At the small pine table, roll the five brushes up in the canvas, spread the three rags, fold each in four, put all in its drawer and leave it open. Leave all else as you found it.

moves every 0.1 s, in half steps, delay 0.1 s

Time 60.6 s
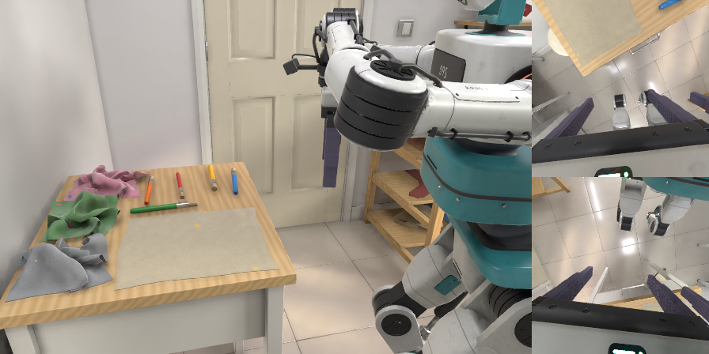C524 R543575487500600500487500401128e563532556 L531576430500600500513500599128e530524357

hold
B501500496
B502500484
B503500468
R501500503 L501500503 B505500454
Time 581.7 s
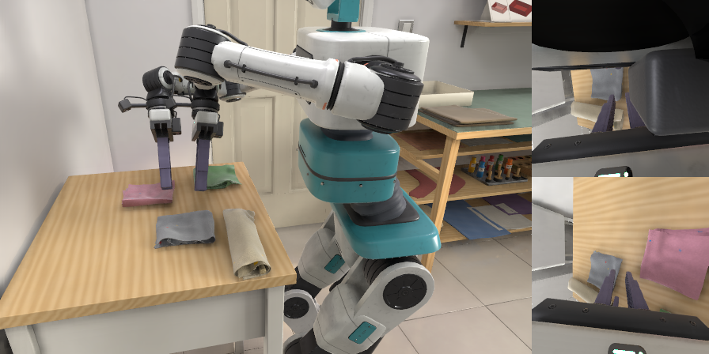C524 R439599459511584447481554582028e472558555 L459600456496587450473547584025e472518420

R483474590497500498500 L482486515520504502508
R482474595496500500500 L480488514520504502500
R483474593495500497503 L478488513522504502503
R485476582495500497500 L477492512521504501500
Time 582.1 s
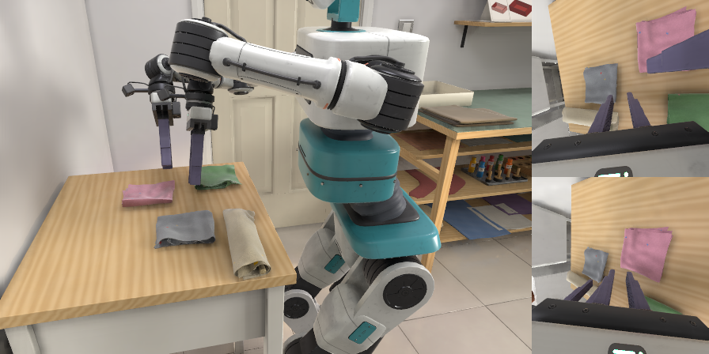C524 R436593479512582444482557580027e478555567 L455597459493593464475533591036e471515413

R490480574497500498505 L476496509516502500500
R497484571497500498500 L473500507514502499500
R503486568497500498500 L466502505514502499504
R513486567496498500500 L460506504515502498500
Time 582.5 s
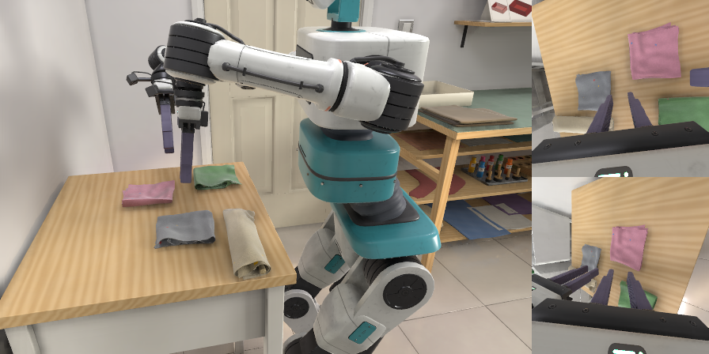C524 R434588496513580441483560578032e484552576 L449596461492597477477521595040e471516405

R520484568494498499504 L456508504516500496500
R526486569495500497500 L452510502515500495500
R529488569497500498500 L451512500515502495504
R531488565496500500500 L452510499514502497500e497514493
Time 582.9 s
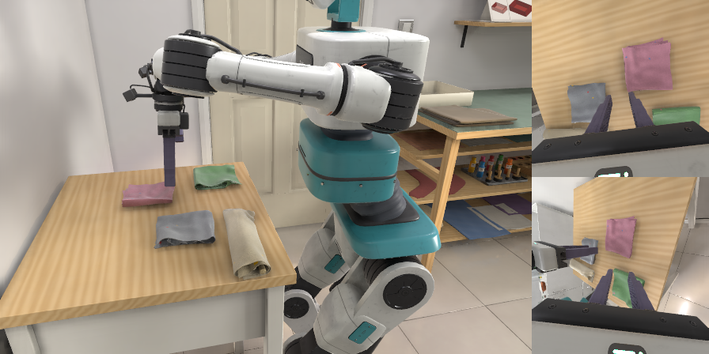C524 R439585511514577438483563575036e494550585 L439598462496599488478510597044e470520401

R532490559494500499503 L453510500512500496500
R530490551 L458508500511500497500
R523492542497498498500 L465508500508500498500
R517496529 L475506499505500499500
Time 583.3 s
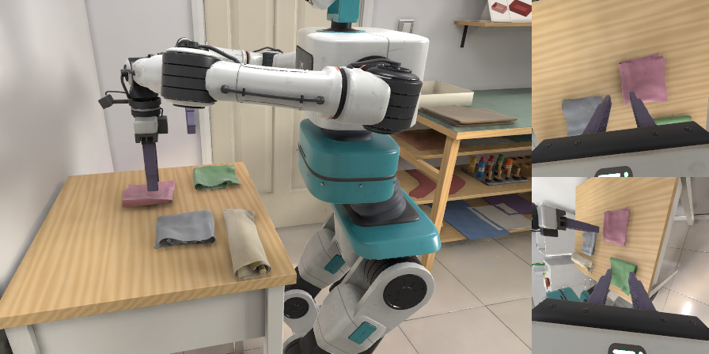C524 R445583523514575435483566573039e504546592 L430600462499600498478502598044e470524400

R512496519498500499500 L483504501504500498504
R505498510 L493502500503500499500
hold
hold
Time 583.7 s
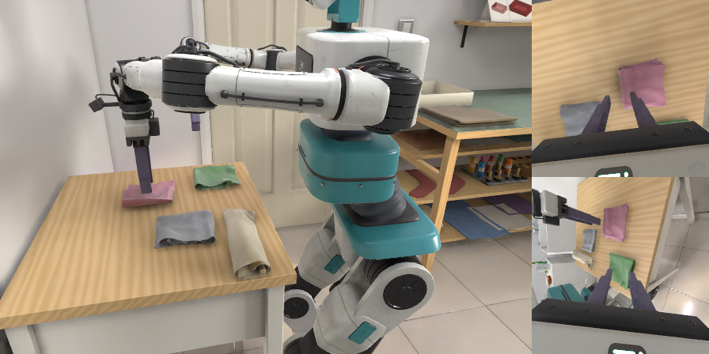C524 R447582527514574434484567572039e508545594 L427601462500600500478500598048e469526400

L498500499500500500497
hold
hold
L502500501
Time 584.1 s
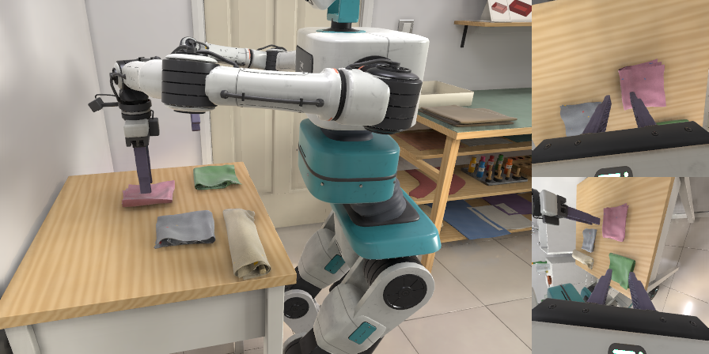C524 R447582527514574435484567572039e508545594 L426601462500600500478500598045e469526400

hold
hold
L499506502502500501500
L497514505504500500496
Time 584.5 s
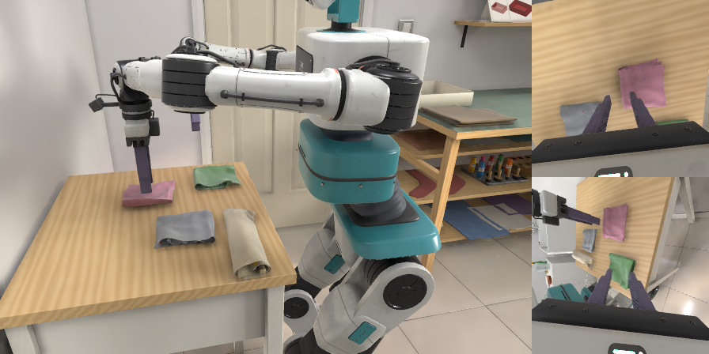C524 R447582527514574435484567572039e508545594 L426601462500600500478500598045e469526400

L496524507508500502500
L495528509510500503500
L498530508508500502500
L499528506506500501496
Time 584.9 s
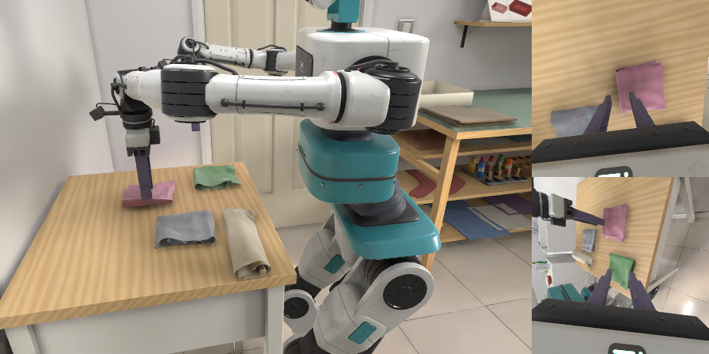C524 R447582527514574435484567572039e508545594 L426605463499600505478495597041e469529398

L499524502504500500495
L498520499
L500516500
L502514501
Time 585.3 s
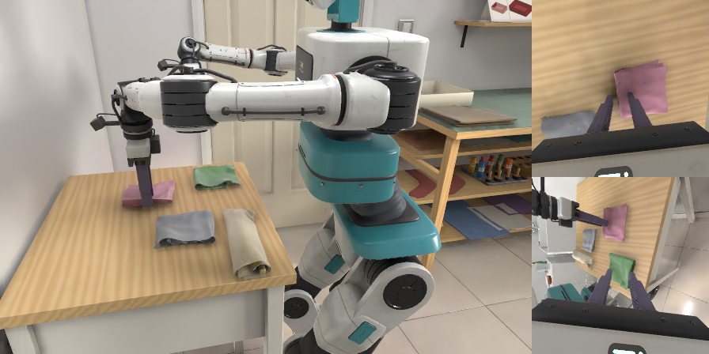C524 R447582527514574435484567572039e508545594 L425611464498600509478491597036e469532397

L500510500
L500508500e499494502
L499506502e502492501
hold
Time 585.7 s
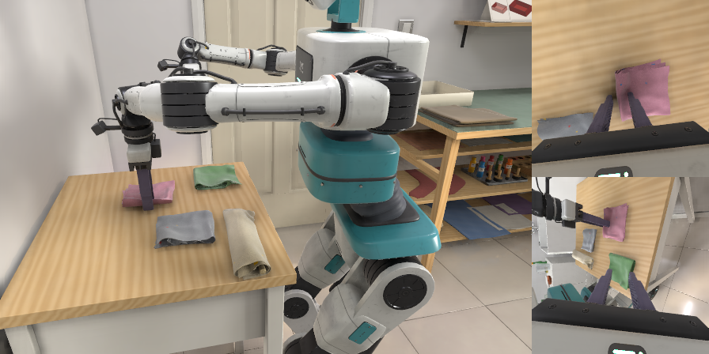C524 R447582527514574435484567572039e508545594 L426613464498600509478491597036e469533397

L500502500
L500502500500500500495
hold
hold
